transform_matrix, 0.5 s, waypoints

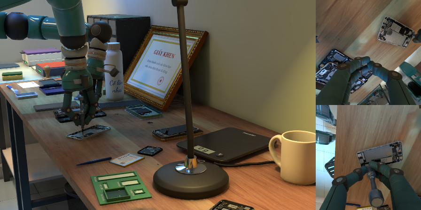R 495 -97 53, 1 -1 -100, 96 28 1, 3, tips 0 -9 145, 12 9 146, -12 13 145. L 562 49 56, -29 -12 -95, -70 -65 29, 0, tips 0 6 145, 12 -4 146, -12 -3 146. Base. Camera 172 -1256 391, 43 87 -25, 90 -45 -2
right matrix: -0.283 0.959 0.010 0.495 0.959 0.283 -0.006 -0.097 -0.009 0.008 -1.000 0.053; gripper: 0.003; thumb: 0.000 -0.009 0.145; index: 0.012 0.009 0.146; middle: -0.012 0.013 0.145
left matrix: 0.656 -0.699 -0.286 0.562 -0.747 -0.654 -0.116 0.049 -0.106 0.290 -0.951 0.056; gripper: 0.000; thumb: 0.000 0.006 0.145; index: 0.012 -0.004 0.146; middle: -0.012 -0.003 0.146
base: 0.000 0.000 0.000

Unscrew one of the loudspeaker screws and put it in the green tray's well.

right matrix: -0.601 0.799 0.012 0.495 0.799 0.601 -0.002 -0.099 -0.009 0.008 -1.000 0.051; gripper: 0.000; thumb: 0.000 0.011 0.134; index: 0.012 -0.001 0.142; middle: -0.012 -0.009 0.135
left thumb: 0.000 0.004 0.144; index: 0.012 -0.002 0.145; middle: -0.012 -0.002 0.146
